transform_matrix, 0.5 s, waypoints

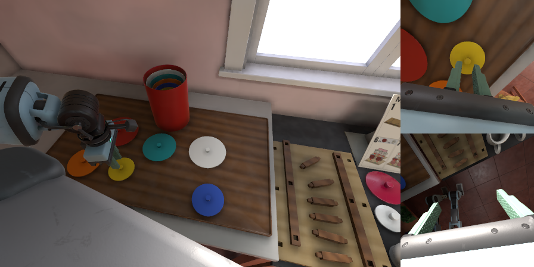R 328 -302 317, 0 0 -100, 1 -100 0, 110. L 347 374 61, 0 0 -100, -86 -50 0, 21. Base. Head 24 52. Camera 200 31 544, 56 25 -79, 41 -91 0
right matrix: 1.000 0.008 0.004 0.328 0.008 -1.000 0.001 -0.302 0.004 -0.001 -1.000 0.317; gripper: 0.110
left matrix: 0.503 -0.864 0.001 0.347 -0.864 -0.503 -0.001 0.374 0.002 0.000 -1.000 0.061; gripper: 0.021
base: 0.000 0.000 0.000
head: 0.419 0.905

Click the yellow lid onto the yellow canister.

left matrix: 0.503 -0.865 0.001 0.347 -0.865 -0.503 -0.001 0.374 0.001 0.000 -1.000 0.039; gripper: 0.030
head: 0.419 0.903
